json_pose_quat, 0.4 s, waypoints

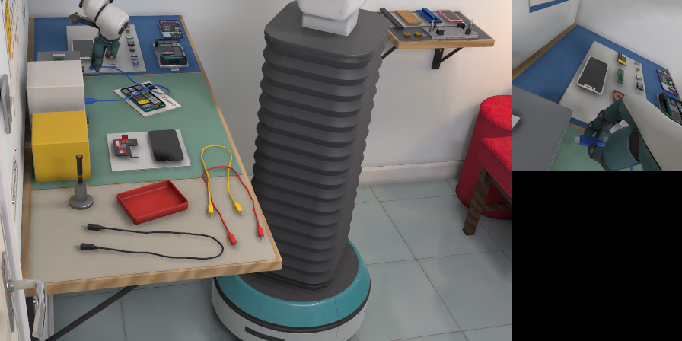R 199 -645 52, 10 -20 -98, -88 -48 0, 6, tips 11 36 124, 26 54 127, 6 59 126, -10 43 56, -22 41 50. Base. Camera 1886 427 1020, -79 -25 -56, -35 93 8
{"arm": {"position": [0.199, -0.645, 0.052], "rotation": [0.058, 0.854, -0.508, 0.095], "gripper": 0.006, "thumb": [0.011, 0.036, 0.124], "index": [0.026, 0.054, 0.127], "middle": [0.006, 0.059, 0.126], "ring": [-0.010, 0.043, 0.056], "little": [-0.022, 0.041, 0.050]}, "base": [0.000, 0.000, 0.000]}

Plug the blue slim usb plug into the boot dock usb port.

{"arm": {"position": [0.212, -0.624, 0.055], "rotation": [0.080, 0.853, -0.498, 0.136], "gripper": 0.000, "thumb": [0.017, 0.054, 0.118], "index": [0.021, 0.043, 0.122], "middle": [0.005, 0.050, 0.122], "ring": [-0.011, 0.043, 0.056], "little": [-0.022, 0.042, 0.050]}}
